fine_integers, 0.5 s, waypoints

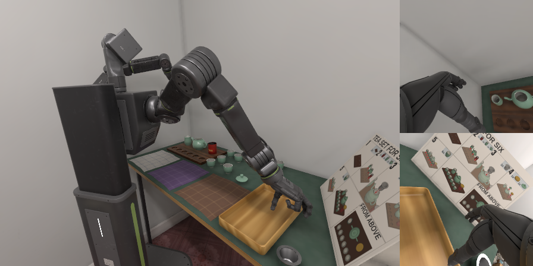R -47 -643 87, 0 0 -100, -6 -100 0, 78, tips 13 -6 104, 20 84 105, 5 85 105, -9 33 56, -18 33 50. L 568 -17 439, 0 0 -100, -100 0 0, 81, tips 13 10 103, 18 -89 104, 3 -90 105, -11 -90 102, -24 -88 86. Base. Camera -581 -550 483, 91 31 -27, 30 -95 -6
-4699,-64331,8745,31392,-886,-37,7795,1294,-622,10444,2007,8407,10527,507,8459,10533,-871,3340,5571,-1823,3303,4990,56788,-1743,43918,22213,-22212,-47,8060,1265,1034,10330,1774,-8905,10425,335,-8955,10524,-1054,-9011,10210,-2367,-8788,8574,0,0,0

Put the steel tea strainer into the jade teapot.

-15900,-62378,8515,31228,-3654,-145,7754,1295,-555,10422,2011,8334,10594,511,8440,10534,-883,3358,5516,-1785,3321,4990,56762,-1756,43951,22221,-22222,-20,8060,1265,1034,10330,1774,-8905,10425,335,-8955,10524,-1054,-9011,10210,-2367,-8788,8574,18,0,0
